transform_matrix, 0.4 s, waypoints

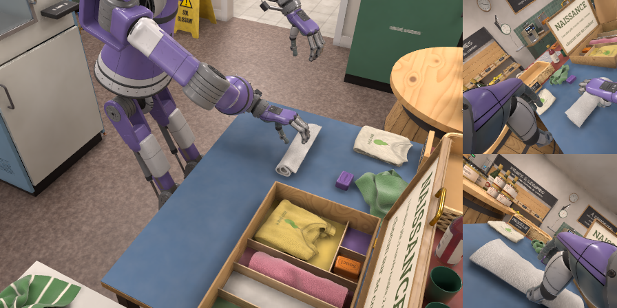R 509 11 851, 52 0 -86, 86 0 52, 59, tips 15 10 125, 21 84 125, 4 84 125, -12 84 121. L 448 187 1051, 13 -4 -99, -94 30 -14, 52, tips 15 -14 124, 21 -80 125, 4 -80 125, -13 -81 122. Base. Camera 786 -1007 1699, -33 67 -66, 89 45 0
right matrix: -0.001 0.856 0.517 0.509 1.000 0.001 0.000 0.011 0.000 0.517 -0.856 0.851; gripper: 0.059; thumb: 0.015 0.010 0.125; index: 0.021 0.084 0.125; middle: 0.004 0.084 0.125; ring: -0.012 0.084 0.121
left matrix: -0.303 -0.944 0.129 0.448 -0.953 0.300 -0.044 0.187 0.003 -0.136 -0.991 1.051; gripper: 0.052; thumb: 0.015 -0.014 0.124; index: 0.021 -0.080 0.125; middle: 0.004 -0.080 0.125; ring: -0.013 -0.081 0.122
base: 0.000 0.000 0.000

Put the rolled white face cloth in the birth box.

right matrix: 0.000 0.915 0.403 0.518 1.000 -0.001 0.002 0.010 0.003 0.403 -0.915 0.830; gripper: 0.058; thumb: 0.015 0.012 0.125; index: 0.021 0.082 0.125; middle: 0.004 0.085 0.125; ring: -0.012 0.085 0.121
left matrix: -0.303 -0.944 0.128 0.448 -0.953 0.300 -0.044 0.187 0.003 -0.136 -0.991 1.050; thumb: 0.015 -0.015 0.124
